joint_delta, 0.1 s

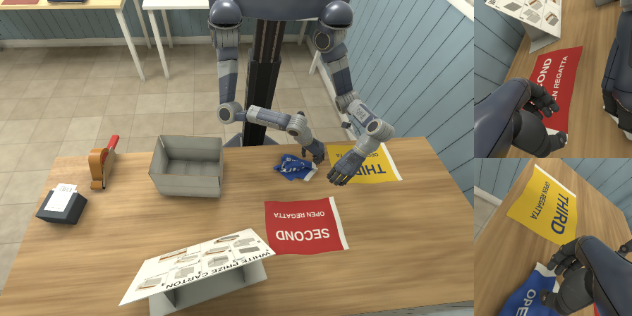R joints -9 39 -49 75 43 -68 -24, 416 166 877, 0 -1 -100, 18 98 -1, 31, tips 15 24 124, 21 70 125, 4 70 125, -12 71 121, -28 73 109. L joints 42 42 -43 80 55 -85 -43, 547 223 934, 0 0 -100, -63 78 0, 31, tips 15 -24 124, 21 -70 125, 4 -70 126, -13 -71 121, -28 -72 109. Torso joints 630. Base. Camera 973 -227 1745, -54 6 -84, 5 100 3

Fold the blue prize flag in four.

R448520506417508560492501t500500500i500500500m500500500l500500500 L500509510488488510524501t500501500i500500500m500500500r500500500l500500500 B500500500
